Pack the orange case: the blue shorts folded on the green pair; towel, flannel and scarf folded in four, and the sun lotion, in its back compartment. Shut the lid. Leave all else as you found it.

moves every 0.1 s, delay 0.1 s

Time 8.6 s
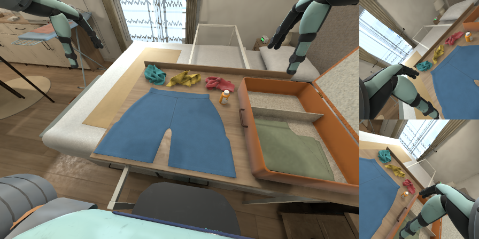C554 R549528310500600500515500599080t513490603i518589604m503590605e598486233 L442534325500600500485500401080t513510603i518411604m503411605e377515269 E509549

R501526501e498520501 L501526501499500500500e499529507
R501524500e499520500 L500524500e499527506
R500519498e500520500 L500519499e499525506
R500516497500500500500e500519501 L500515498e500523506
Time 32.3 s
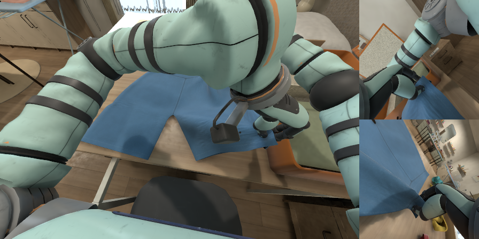C560 R532588372506598520404501526001t515536602i518550605m505549605e582549293 L540556273512599498402512516000t512460601i518450605m502451604e453541313 E509549

R499478499500500495500 L499490498499500497500
R499478499500500495500 L499489498
R500479499500500495500 L499490499500500498500
R500482499501500496500 L499492499500500498500
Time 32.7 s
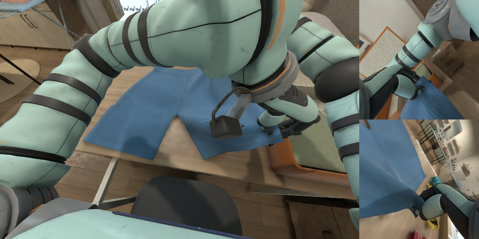C560 R532579372513597520404507526001t515536602i519550605m505549605e580543293 L539552273515599497402515516000t512460601i518450605m502451604e452539313 E509549

R499487499 L500494499
R500494498500500499500 L500496499500500499500
R500497498
hold
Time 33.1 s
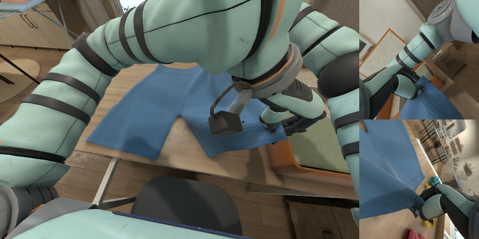C560 R533575372516597521404510526001t515536602i519550605m505549605e579540294 L540550273517598497403517516000t512460601i518450605m502451604e452539313 E509549

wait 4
L499499498
hold
hold
hold
R503494500501500500500 L499491500500500499500
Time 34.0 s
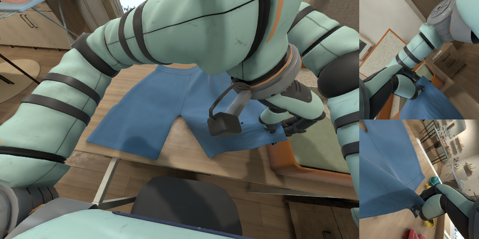C560 R533575372516597521404510526001t515536602i519550605m505549605e579539294 L539550273517598497403517516000t512460601i518450605m502451604e452539313 E509549

R507490501503500499500 L497483501500500497500
R509487502505500498500 L493476501499500495500e493498501
R508487502505500498500e503493499 L489472501499500494500e489498501
R504492502504499499500 L482474503499500494500e482499501
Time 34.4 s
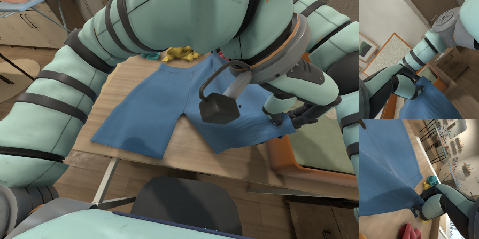C560 R536571373518595526404511526001t515536602i519550605m505549605e581538293 L538542274522597496404523516000t512460601i518450605m502451604e450537313 E509549

R500496502 L475479503499500495500e475501501
R496500501502500500500 L471485503499500496500e472505501
R495501501502500499500 L470488504500500496500
R495501501 L469491504500500496500
